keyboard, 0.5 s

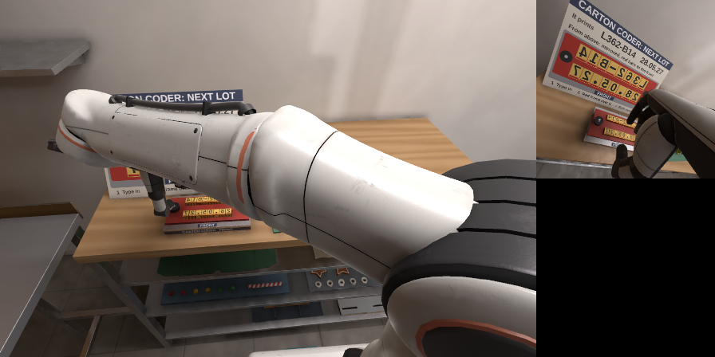R -208 448 415, -1 100 -5, 22 5 97, 30, tips 23 31 156, 23 102 158, 9 62 106, -14 57 94, -30 55 85. Base. Camera 593, 0 68 73, 100 0 0

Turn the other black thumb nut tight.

esc
